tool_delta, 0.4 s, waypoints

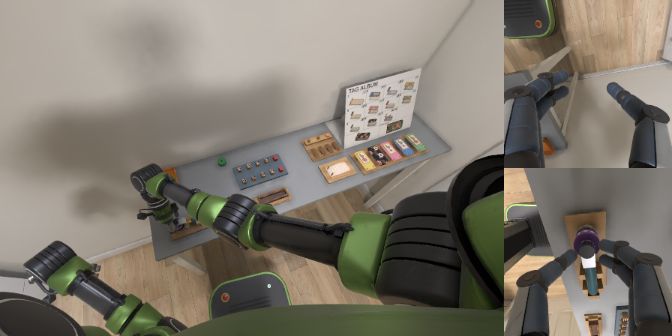R -293 825 261, 1 100 2, -34 -1 94, 28, tips 0 -23 146, 12 23 146, -12 22 147. L -544 791 75, 0 100 0, -100 0 -7, 51, tips 0 34 145, 12 -33 146, -12 -33 146. Base. Camera 922, 0 86 52, 100 0 0

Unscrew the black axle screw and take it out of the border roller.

R500499500502500627500t500500500i500500500m500500500 L500500500500500500499t500500500i500500500m500500500 B500500500
